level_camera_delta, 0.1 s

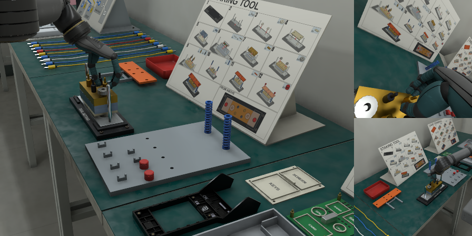R -168 342 931, -1 100 -2, 99 1 -15, 18, tips 12 24 104, 18 54 105, 4 56 105. Base. Camera 434, 0 42 91, 100 -1 0

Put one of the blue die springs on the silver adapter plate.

R500494499500500500501t500499500i499500500m500500500 B500500500
